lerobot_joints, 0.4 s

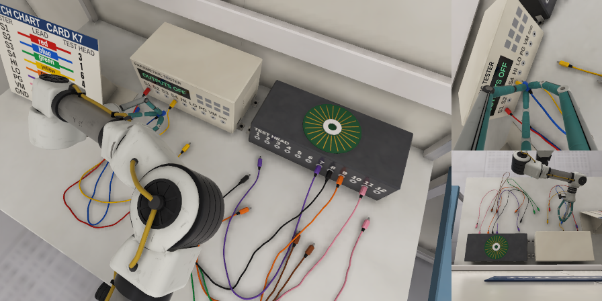R joints 114 3 -102 89 -121 88 102, 673 96 99, 73 -18 -66, -64 16 -75, 7, tips 0 -7 198, 11 4 199, -10 4 200. Torso joints 258. Base. Camera 386 -288 724, 40 21 -89, 47 -88 0
{"j1.pos": 114.5, "j2.pos": 3.3, "j3.pos": -102.1, "j4.pos": 89.3, "j5.pos": -120.5, "j6.pos": 87.8, "j7.pos": 101.8, "grip.pos": 4, "thumb_x.pos": 0.0, "thumb_y.pos": -7.1, "thumb_z.pos": 197.9, "index_x.pos": 10.9, "index_y.pos": 4.2, "index_z.pos": 199.4, "middle_x.pos": -10.4, "middle_y.pos": 3.6, "middle_z.pos": 199.5, "t1.pos": 258.3, "forward.pos": 0.0, "left.pos": 0.0, "turn_left.pos": 0.0}

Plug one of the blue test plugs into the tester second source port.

{"j1.pos": 113.3, "j2.pos": 0.3, "j3.pos": -103.5, "j4.pos": 91.5, "j5.pos": -127.1, "j6.pos": 77.4, "j7.pos": 97.1, "grip.pos": 0, "thumb_x.pos": 0.0, "thumb_y.pos": -3.2, "thumb_z.pos": 196.9, "index_x.pos": -1.1, "index_y.pos": -0.3, "index_z.pos": 195.4, "middle_x.pos": 2.5, "middle_y.pos": -1.8, "middle_z.pos": 194.8, "t1.pos": 258.2, "forward.pos": -0.1, "left.pos": 0.1, "turn_left.pos": 0.0}
